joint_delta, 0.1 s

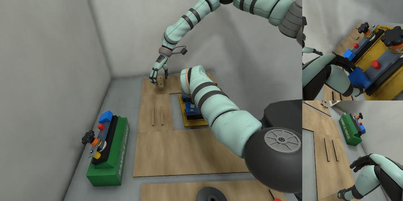R joints 102 84 -117 93 142 -31 -31, 546 -352 103, -1 1 -100, 78 62 0, 57, tips 13 5 104, 20 74 105, 5 74 105. L joints 85 13 -73 78 98 -59 5, 430 -185 69, 0 0 -100, 0 100 0, 37, tips 13 -13 105, 20 -63 105, 6 -63 105. Torso joints 221. Base. Camera 533 331 501, 9 -79 -60, -99 -2 -11

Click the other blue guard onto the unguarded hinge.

R516473463468460548573499t500501500i500500500m500500500 L494494497498490507500486t501486497i499508499m500507498 B500500500
